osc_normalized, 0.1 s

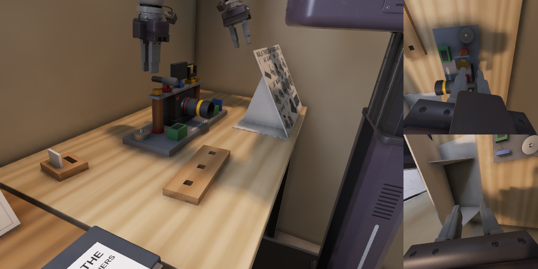R 324 -274 274, -36 3 -93, 93 -6 -36, 36. L 486 114 214, 5 0 -100, 94 -34 5, 20. Base. Camera 89 729 331, 33 -86 -40, -93 -37 5

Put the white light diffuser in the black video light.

[-0.120, -0.035, 0.026, 0.004, 0.062, 0.001, 0.23, 0.059, 0.163, -0.047, 0.008, -0.034, -0.214, 0.59, 0.000, 0.000, 0.000]
